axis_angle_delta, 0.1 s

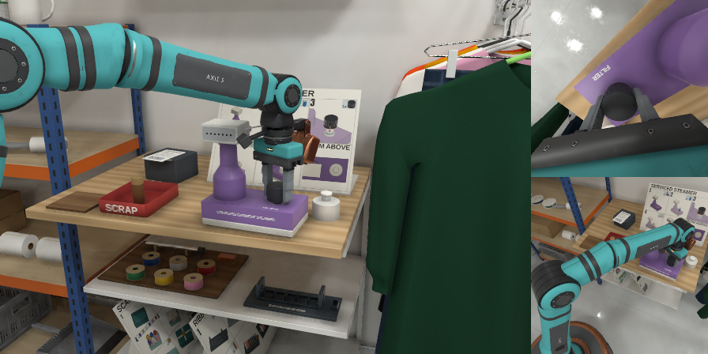R 807 -66 79, 0 0 -100, 7 100 0, 49. Camera 30 -729 443, 71 64 -30, 67 -75 -1

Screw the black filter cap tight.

position: 0.0 0.0 0.1; rotation: 0.00 0.01 -1.00 8.3; gripper: 6.2
